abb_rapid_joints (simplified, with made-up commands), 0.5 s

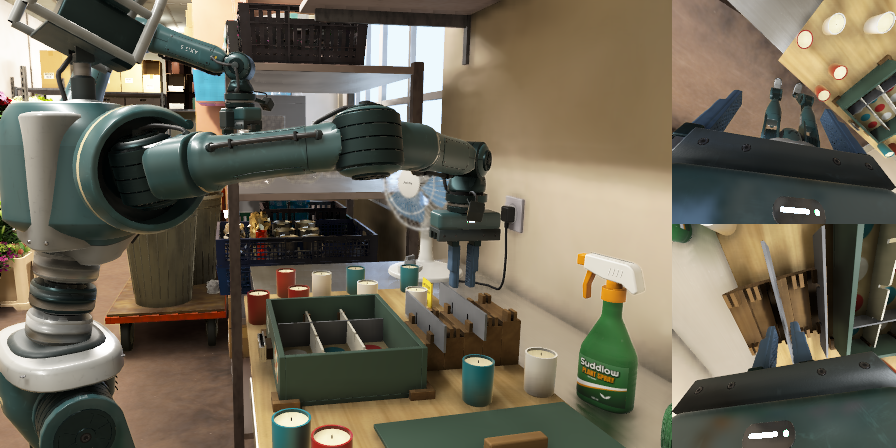R joints 104 54 -111 74 -79 83 -45, 533 -392 150, -1 0 -100, -89 46 1, 19. L joints 159 20 -144 105 -29 71 -139, 395 138 332, 0 0 -100, 0 -100 0, 110. Torso joints 474. Base. Camera -236 -1016 407, 61 78 -16, 79 -62 1
T_ROB_R: MoveAbsJ [104.1,53.5,-111.3,73.9,-78.9,83.3,-44.7], v10, fine, tool0;
T_ROB_R: g_MoveTo 19.1;
T_ROB_L: MoveAbsJ [159.1,19.5,-143.6,104.7,-29.3,71.2,-138.6], v10, fine, tool0;
T_ROB_L: g_MoveTo 110.0;
Set_torso [474.0];
Set_base [0.0,0.0,0.0];

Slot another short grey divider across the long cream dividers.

T_ROB_R: MoveAbsJ [102.8,53.5,-111.4,73.9,-79.3,81.8,-44.8], v20, fine, tool0;
